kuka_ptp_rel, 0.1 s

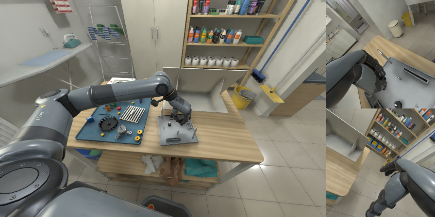R joints 6 81 52 104 -94 111 -172, 380 -419 371, 1 0 -100, 100 0 1, 96, tips 17 -13 122, 29 106 123, 6 107 125, -18 107 121. L joints 60 59 -55 119 98 -62 -26, 479 24 85, 0 0 -100, 4 100 0, 9, tips 17 -33 123, 25 -59 124, 6 -58 124, -14 -43 56. Torso joints 595. Base. Head 15 45. Camera 129 20 512, 68 18 -71, 25 -97 0

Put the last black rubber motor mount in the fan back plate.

R: PTP_REL {A1 0.00, A2 -0.02, A3 0.08, A4 0.06, A5 0.01, A6 0.06, A7 0.03}
L: PTP_REL {A1 -0.18, A2 0.78, A3 0.06, A4 1.29, A5 -0.97, A6 0.68, A7 2.24}
L: GRIP(0.0)
